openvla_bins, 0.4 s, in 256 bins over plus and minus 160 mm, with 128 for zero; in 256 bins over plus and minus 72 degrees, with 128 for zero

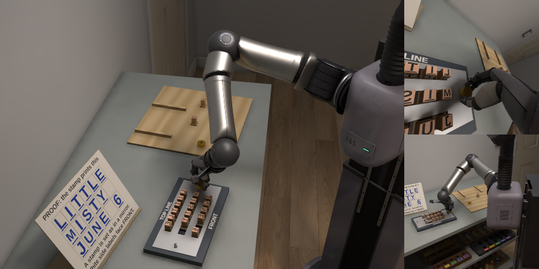R -3 136 1308, 0 79 61, -48 -53 70, 19, tips 11 22 105, 20 54 105, 6 54 105, -8 36 47. Base. Camera 935, 0 -80 -61

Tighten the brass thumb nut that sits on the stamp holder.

128 129 128 128 105 111 85 126 116 130 129 135 129 128 135 130 128 128 128 128 128 128
